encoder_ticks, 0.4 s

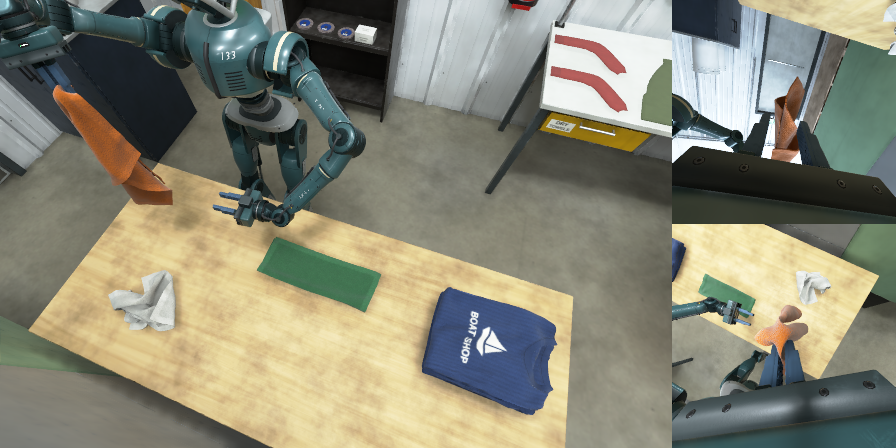R joints 127 22 -80 63 -68 106 13, 490 -96 1436, 23 25 -94, 63 -77 -5, 6. L joints 81 55 -120 92 26 55 41, 455 126 1051, 11 -99 1, 99 11 1, 38. Torso joints 494. Base. Camera 835 686 1936, -43 -19 -88, -35 93 -3
3497,2296,1142,2766,1280,3252,2194,6,2972,2674,682,3093,2344,2670,2514,38,494,0,0,2048

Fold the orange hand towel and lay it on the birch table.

3506,2283,1147,2746,1283,3259,2195,5,2959,2664,689,3082,2355,2683,2514,38,494,0,0,2048
